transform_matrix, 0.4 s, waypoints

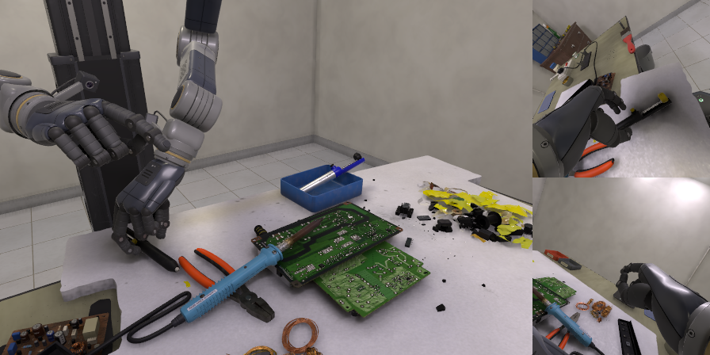R 316 -34 206, 52 42 -74, 74 21 64, 0, tips 33 78 95, 29 110 121, 5 40 64, -10 38 59, -22 37 55. L 184 -13 36, -3 -1 -100, -29 96 0, 37, tips 15 -22 124, 24 -74 125, 6 -74 125, -10 -40 66, -21 -39 59. Camera 749 -110 372, -79 47 -40, 52 85 -3
right matrix: -0.424 0.741 0.521 0.316 0.882 0.206 0.425 -0.034 0.208 0.640 -0.740 0.206; gripper: 0.000; thumb: 0.033 0.078 0.095; index: 0.029 0.110 0.121; middle: 0.005 0.040 0.064; ring: -0.010 0.038 0.059; little: -0.022 0.037 0.055
left matrix: -0.957 -0.288 -0.035 0.184 -0.288 0.958 -0.007 -0.013 0.036 0.003 -0.999 0.036; gripper: 0.037; thumb: 0.015 -0.022 0.124; index: 0.024 -0.074 0.125; middle: 0.006 -0.074 0.125; ring: -0.010 -0.040 0.066; little: -0.021 -0.039 0.059

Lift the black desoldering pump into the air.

right matrix: -0.424 0.741 0.521 0.316 0.882 0.205 0.425 -0.034 0.208 0.640 -0.740 0.206; middle: 0.005 0.041 0.064; ring: -0.010 0.037 0.060; little: -0.021 0.037 0.055
left matrix: -0.957 -0.288 -0.033 0.184 -0.288 0.957 -0.008 -0.012 0.033 0.002 -0.999 0.016; gripper: 0.035; thumb: 0.015 -0.021 0.124; index: 0.024 -0.072 0.126; middle: 0.006 -0.073 0.125; ring: -0.010 -0.040 0.067; little: -0.021 -0.039 0.058
